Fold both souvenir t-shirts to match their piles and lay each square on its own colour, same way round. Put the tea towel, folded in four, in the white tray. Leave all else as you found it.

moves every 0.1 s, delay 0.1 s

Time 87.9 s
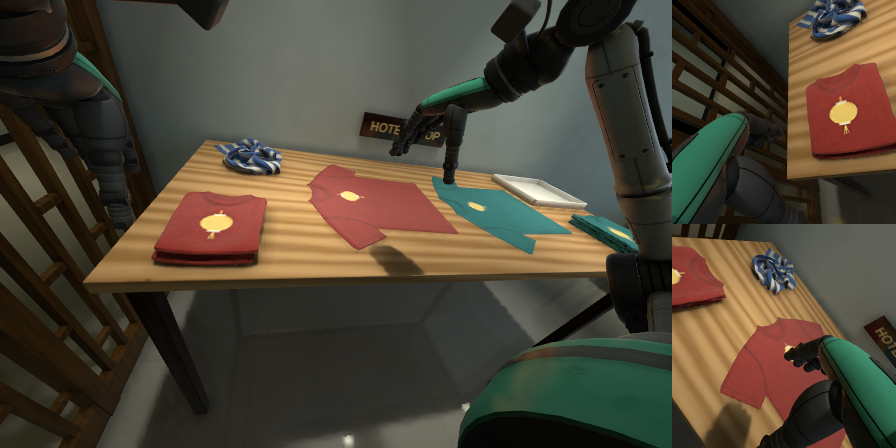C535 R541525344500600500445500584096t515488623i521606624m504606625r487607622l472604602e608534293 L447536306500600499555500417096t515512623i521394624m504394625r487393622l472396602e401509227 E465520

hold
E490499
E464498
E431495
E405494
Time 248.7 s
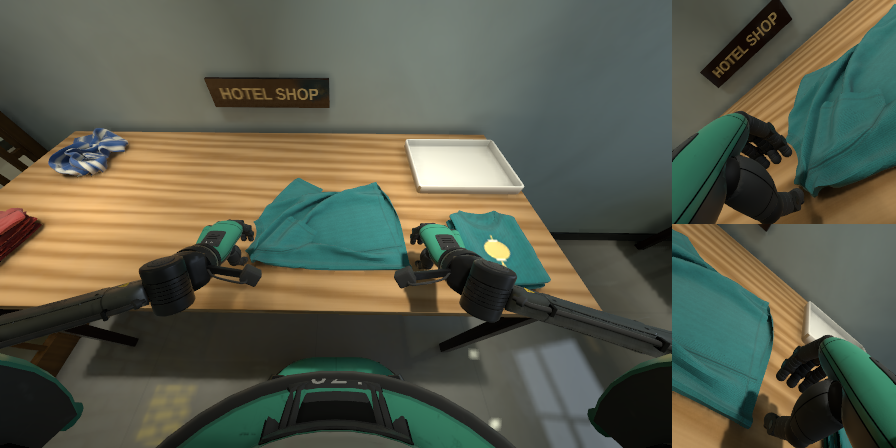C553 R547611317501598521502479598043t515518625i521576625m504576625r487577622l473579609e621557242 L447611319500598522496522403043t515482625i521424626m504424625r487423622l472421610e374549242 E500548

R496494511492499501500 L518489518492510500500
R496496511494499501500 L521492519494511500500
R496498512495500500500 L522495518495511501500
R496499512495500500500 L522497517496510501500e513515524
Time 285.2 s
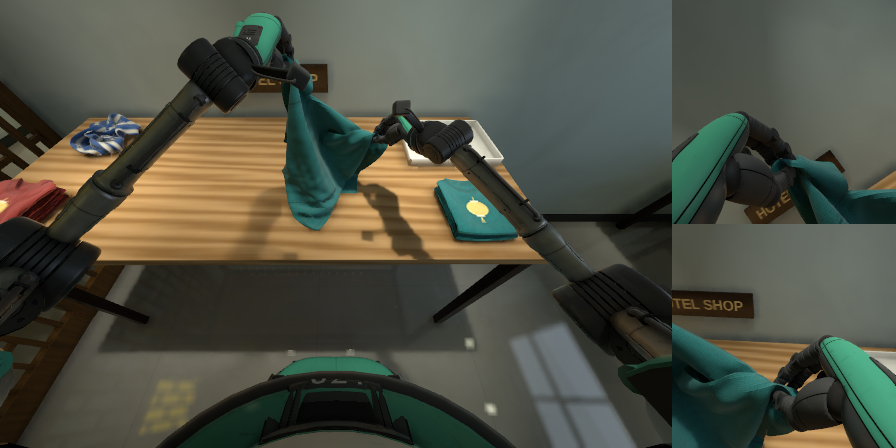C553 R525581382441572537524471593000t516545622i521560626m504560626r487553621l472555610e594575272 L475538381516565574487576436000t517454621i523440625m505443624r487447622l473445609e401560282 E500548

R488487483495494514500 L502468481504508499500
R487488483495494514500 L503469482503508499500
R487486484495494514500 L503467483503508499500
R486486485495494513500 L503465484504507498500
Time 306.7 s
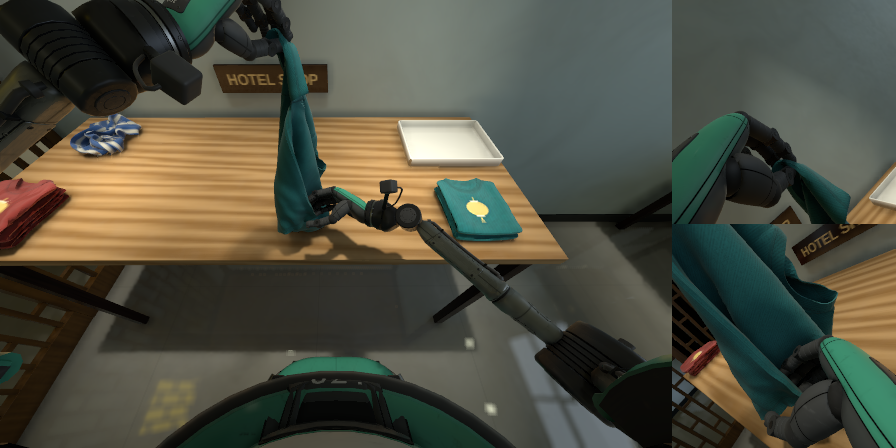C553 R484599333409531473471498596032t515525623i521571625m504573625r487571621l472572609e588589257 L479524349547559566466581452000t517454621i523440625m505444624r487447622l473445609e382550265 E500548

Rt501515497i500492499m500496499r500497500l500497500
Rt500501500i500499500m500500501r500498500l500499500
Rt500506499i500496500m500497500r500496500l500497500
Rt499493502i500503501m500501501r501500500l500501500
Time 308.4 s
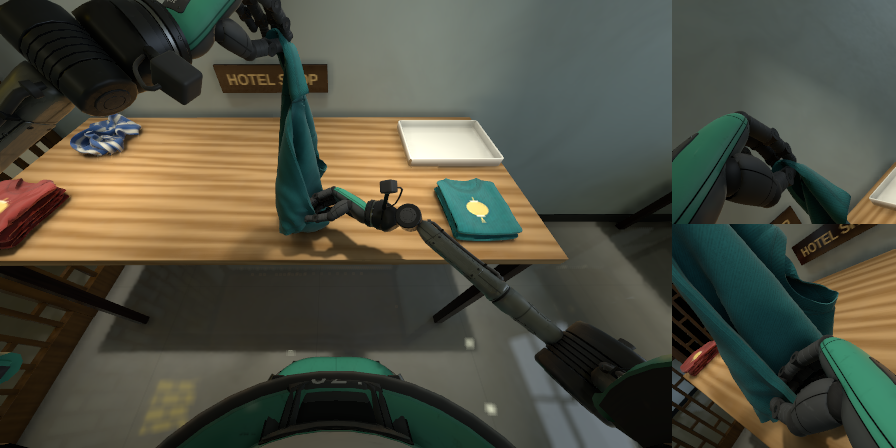C553 R484599333409531473471498596003t516541622i521559624m504561625r487558621l472561609e588589257 L479524349547559566466581452000t517454621i523440625m505444624r487447622l473445609e382550265 E500548

Rt501512496i500492498m500497499r500498500l500498500
Rt503525488i499486494m500493497
Rt503521490
Rt503521490i499486495m500494498r500498500l500498500
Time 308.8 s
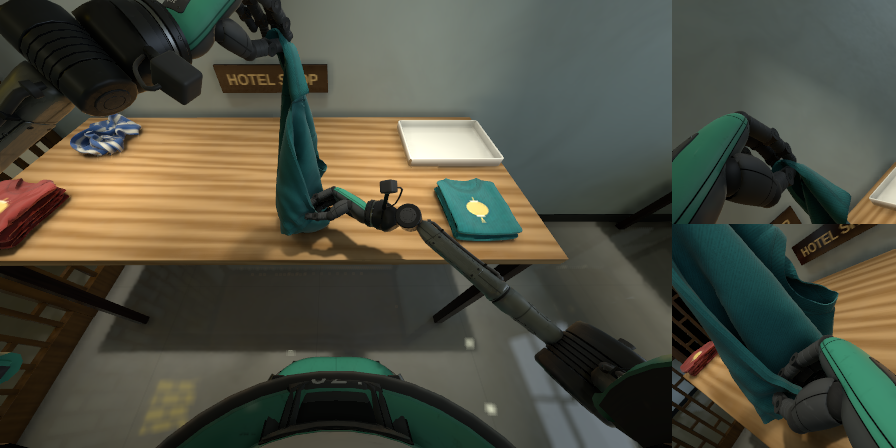C553 R484599333409531473471498596000t515545621i520558624m504558623r487557621l472559609e588589257 L479524349547559566466581452000t517454621i523440625m505444624r487447622l473445609e382550265 E500548

Rt503519491
hold
Rt503520490i500483494m501495498r500498500l500498500
Rt503521490
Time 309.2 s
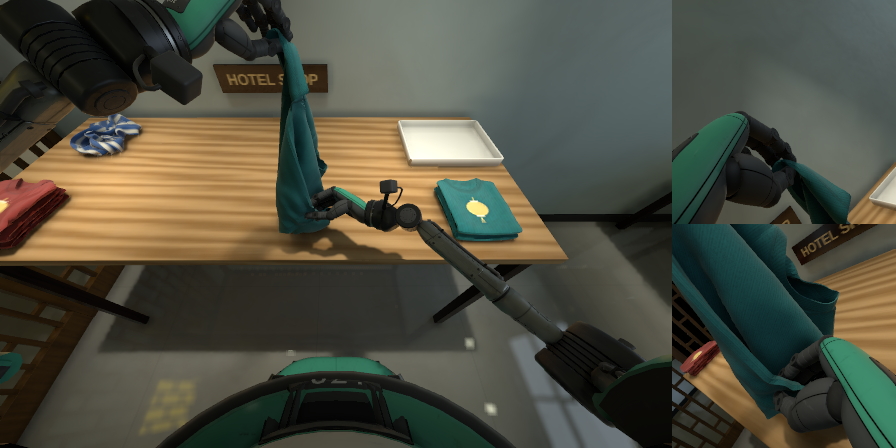C553 R484599333409531473471498596000t516545621i521558625m504556623r487555622l472557609e588589257 L479524349547559566466581452000t517454621i523440625m505444624r487447622l473445609e382550265 E500548

hold
Rm500495498r500499500
Rt503521489i498483493m500494498r500499500l501499500
hold
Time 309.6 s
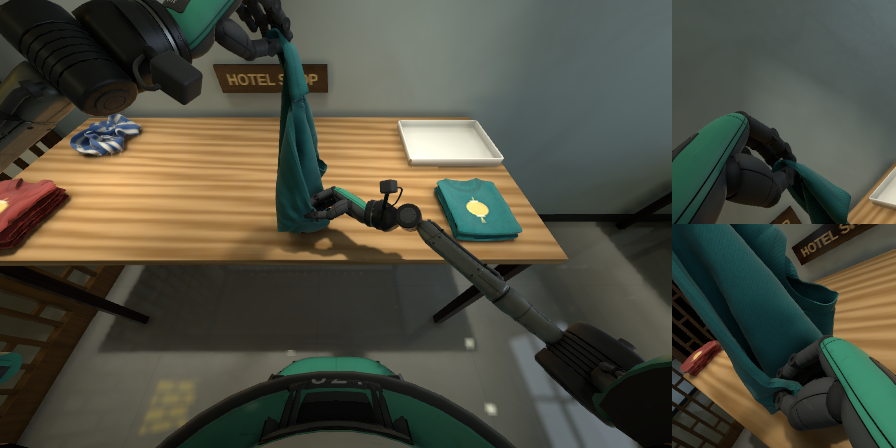C553 R484599333409531473471498596000t516546621i523558626m504556624r487553622l472555609e588589257 L479524349547559566466581452000t517454621i523440625m505444624r487447622l473445609e382550265 E500548

hold
Rr500499500l500499500
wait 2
R506496502501502499500e507495501 L498497500500499500500
R514491506502503498500 L495495500500498500500
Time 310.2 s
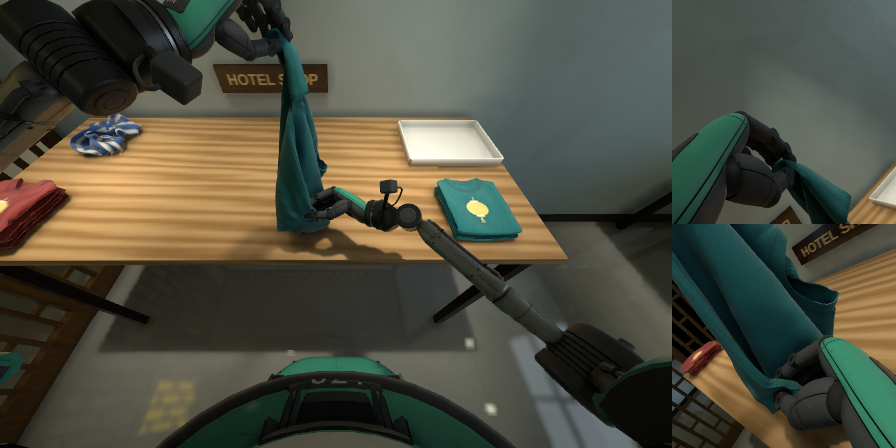C553 R485598334409532474472498596000t516546621i523558626m504556624r487552622l473554609e589589257 L479524349547559566466581452000t517454621i523440625m505444624r487447622l473445609e382550265 E500548

R523485509503505496500 L492493500501497500500
R528481511504506495500 L490492501501496500500
R529477512505507494500 L488491501501496500500
R528476512505507494500 L487492501501496500500
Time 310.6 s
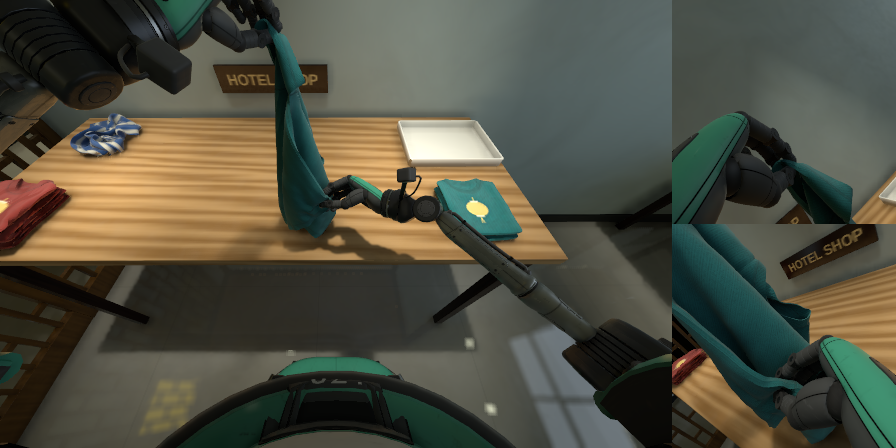C553 R496591339409539484480494598000t516547621i523558626m504556624r487552622l473554609e597583257 L474520350544558569469581451000t517454621i523440625m505444624r487447622l473445609e381548263 E500548

R527474511505507493500 L487493501500495500500
R526473510506507493500 L487493501500495500500
R525471510507507492500 L487493501500496500500
R524470509507507492500 L487494501500496500500
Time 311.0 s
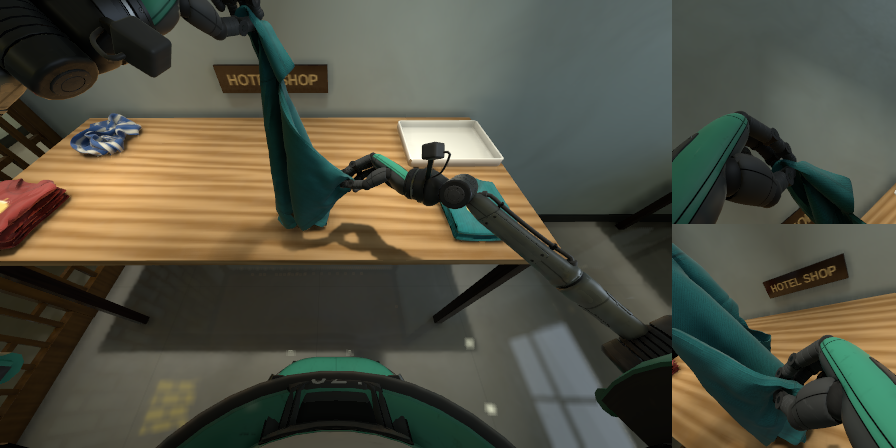C553 R507580344413549497490487599000t516547621i523558626m504556624r487552622l473554609e604577256 L469518351539558572472582449000t517454621i523440625m505444624r487447622l473445609e379546261 E500548

R523469508508508492500 L487494501500495500500
R521468507509508491500 L487495501500495500500
R519467506509507490500 L487495501500496500500
R517465506509507491500 L486495501500496500500
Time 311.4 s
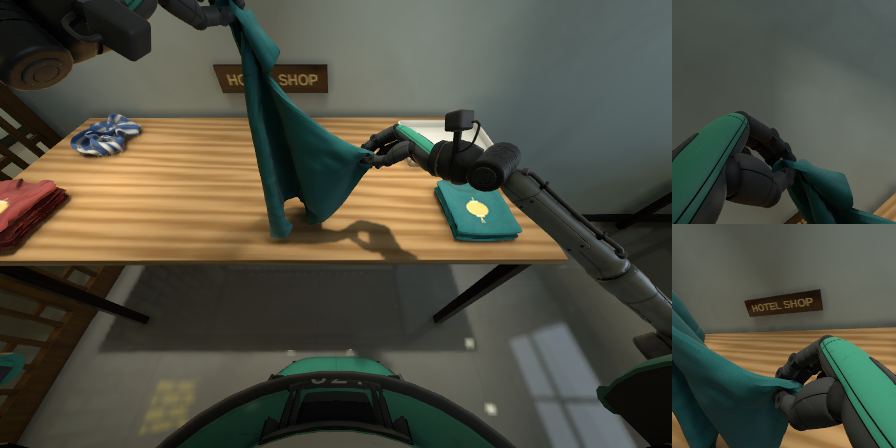C553 R517567348421560514498476597000t516547621i523558626m504556624r487552622l473554609e609571256 L463515351534558574476582448000t517454621i523440625m505444624r487447622l473445609e377544258 E500548

R513464506510507491500 L486497501500495500500
R510463505510506491500 L486498501500495500500
R507463505510506491500 L486499502500494500500
R505462505511506491500 L486499502500494500500
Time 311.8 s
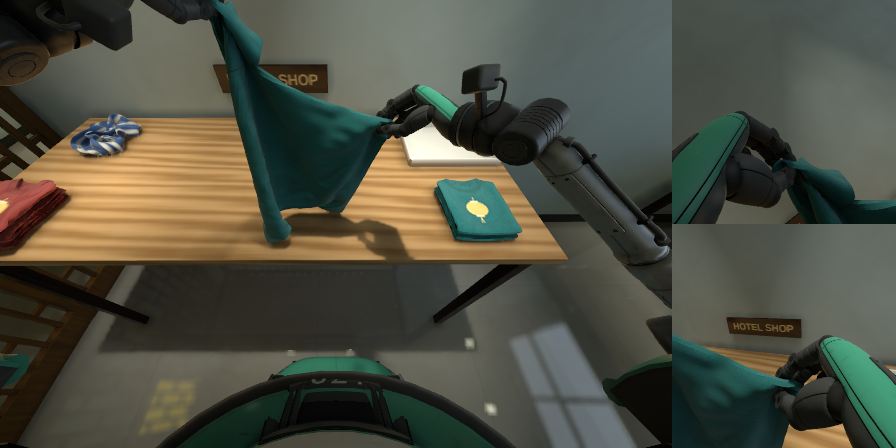C553 R522552351432566530503462592000t516547621i523558626m504556624r487552622l473554609e609568261 L457515352529558576480582446000t517454621i523440625m505444624r487447622l473445609e376543255 E500548

R504461504511506491500 L486499502500494501500
R503461503511505491500 L486499502500493501500
R502461503511505491500 L487500502499493500500
R501462502511504492500 L487500502499493500500
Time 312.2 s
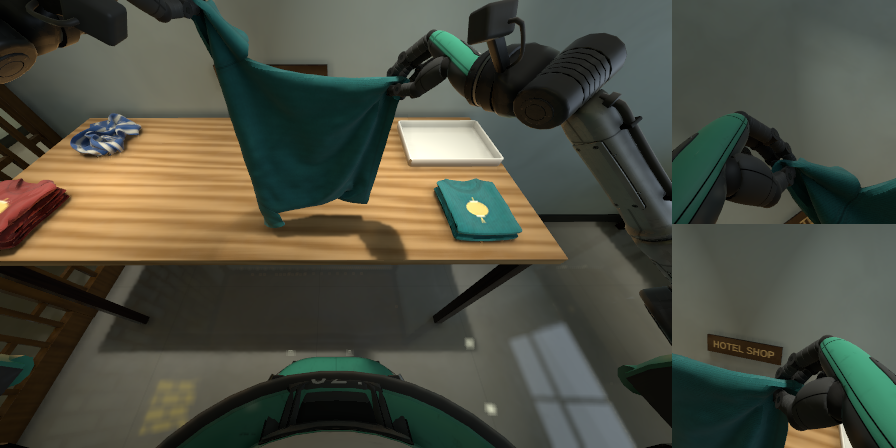C553 R524535353444569546504447585000t516547621i523558626m504556624r487552622l473554609e607564268 L450514353521558578485581444000t517454621i523440625m505443624r487447622l473445609e375542253 E500548

R500469501509503493500 L489499502499495500500
R500478501506502495500 L493499501500496500500
R500488501 L496499500
L499500500
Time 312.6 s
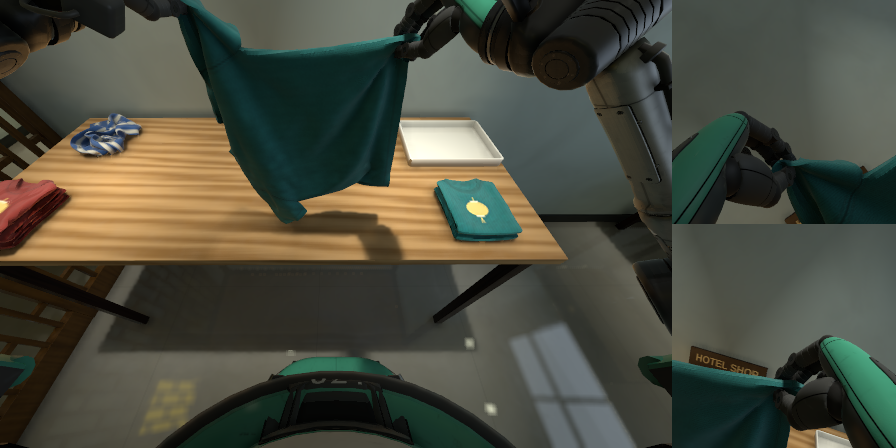C553 R524525354451568554503439579000t516547621i523558626m504556624r487552622l473554609e606560273 L447514354516559579488581443000t517454621i523440625m505443624r487447622l473445609e375541253 E500548

R500500500501500500500
hold
hold
R500499499
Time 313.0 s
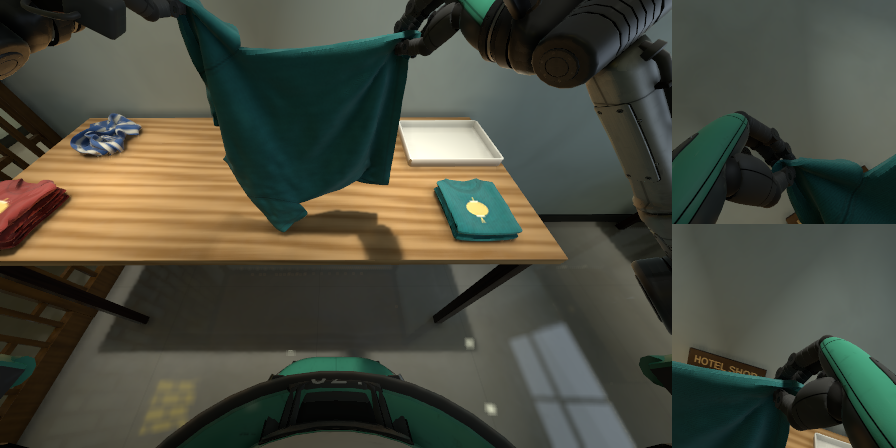C553 R524525354451568555503438579000t516547621i523558626m504556624r487552622l473554609e606561273 L447514354516559579488581443000t517454621i523440625m505443624r487447622l473445609e375541253 E500548

hold
hold
hold
hold
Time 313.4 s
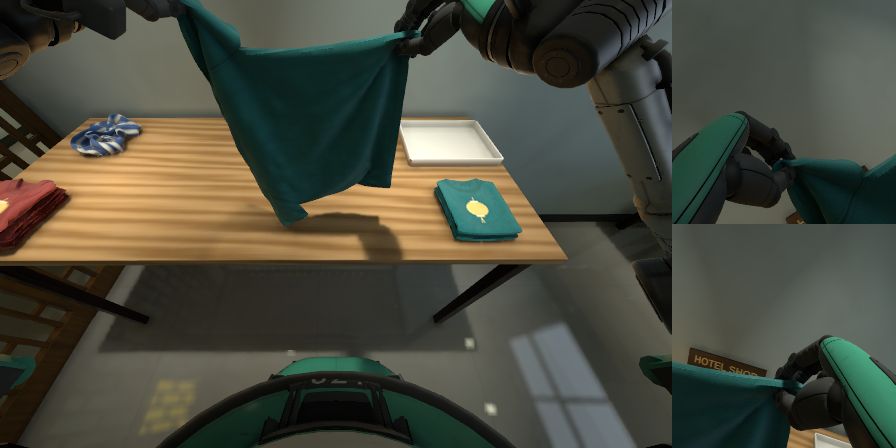C553 R524525354451567555503438579000t516547621i523558626m504556624r487552622l473554609e606561273 L447514354516559579488581443000t517454621i523440625m505443624r487447622l473445609e375541253 E500548

hold
hold
hold
hold
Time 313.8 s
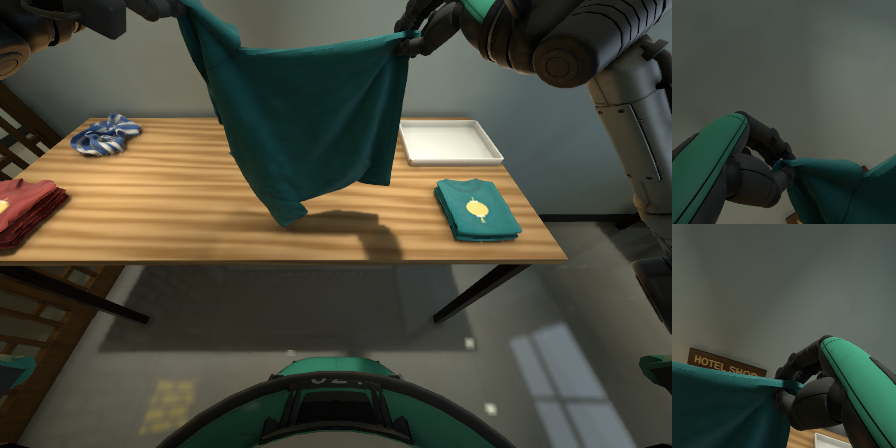C553 R524525354451568555503438579000t516547621i523558626m504556624r487552622l473554609e606561273 L447514354516559579488581443000t517454621i523440625m505443624r487447622l473445609e375541253 E500548

hold
hold
hold
hold
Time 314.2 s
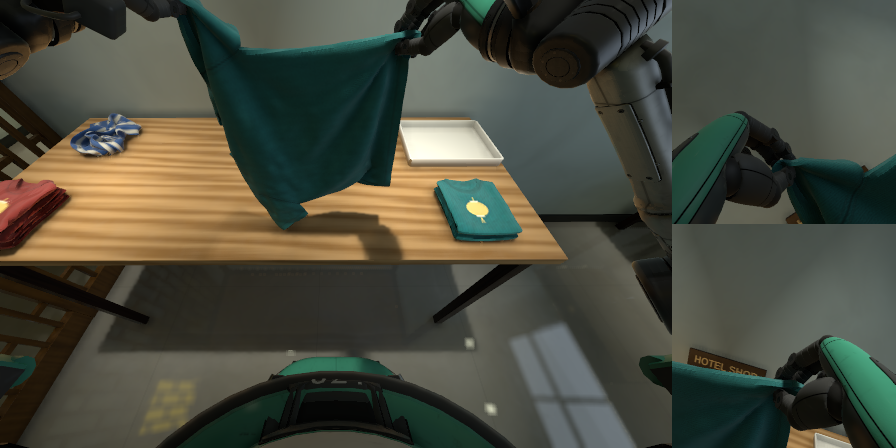C553 R524525354451567555503438579000t516547621i523558626m504556624r487552622l473554609e606561273 L447514354516559579488581443000t517454621i523440625m505443624r487447622l473445609e375541253 E500548

hold
hold
hold
hold
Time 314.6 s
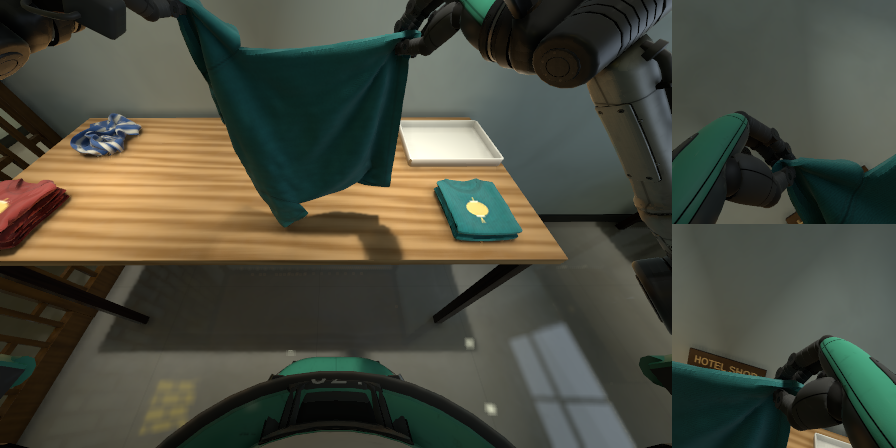C553 R524525354451567555503438579000t516547621i523558626m504556624r487552622l473554609e606561273 L447514354516559579488581443000t517454621i523440625m505443624r487447622l473445609e375541253 E500548

hold
hold
hold
hold
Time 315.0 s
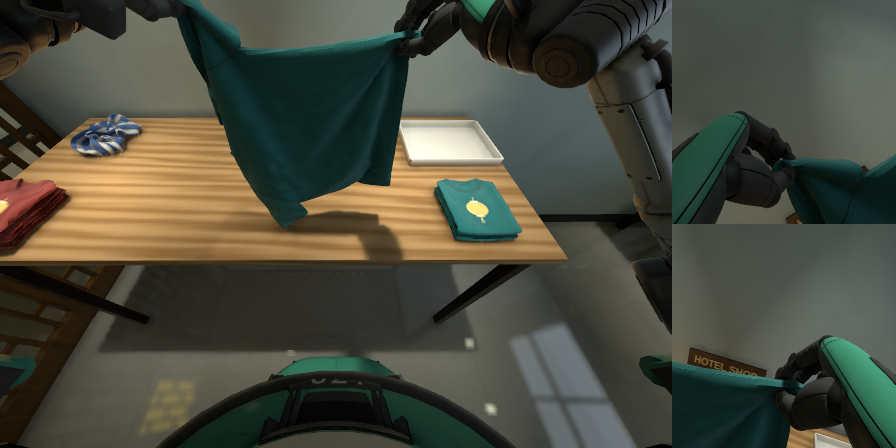C553 R524525354451567555503438579000t516547621i523558626m504556624r487552622l473554609e606561273 L447514354516559579488581443000t517454621i523440625m505443624r487447622l473445609e375541253 E500548

hold
hold
hold
hold
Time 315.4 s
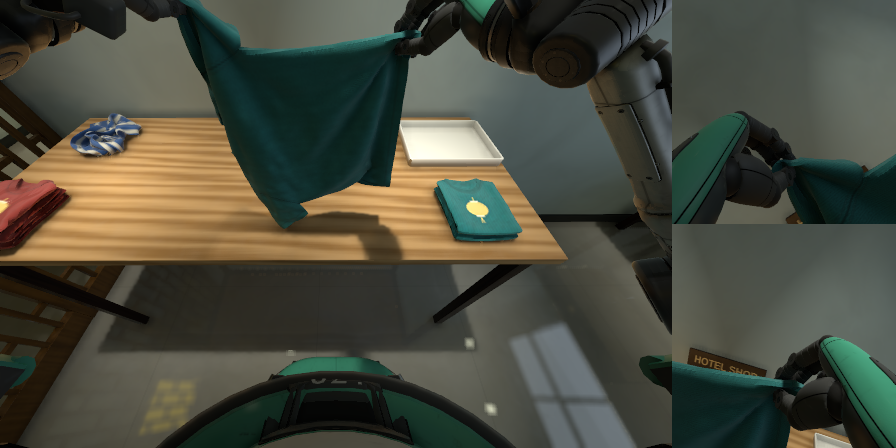C553 R524525354451567555503438579000t516547621i523558626m504556624r487552622l473554609e606561273 L447514354516559579488581443000t517454621i523440625m505443624r487447622l473445609e375541253 E500548

hold
hold
R499506500500501499500 L498504500
R497512500500502498500 L496508500499499500500
R494520500501504497500e498506498 L494513500499498500500
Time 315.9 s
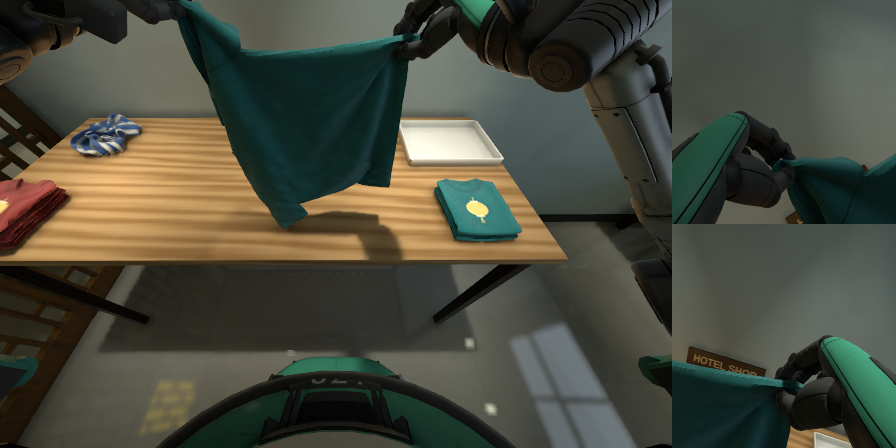C553 R523528354452568555503438579000t516547621i523558626m504556624r487552622l473554609e605561273 L446516354516559579488581442000t517454621i523440625m505443624r487447622l473445609e374541251 E500548

R493526501501505496500 L493518501498497500500
R493529502501506495500 L493522501498496500500
R493528503501506494500 L494522502497495501500e499499496
R493528506500506493500 L495524505496493501500
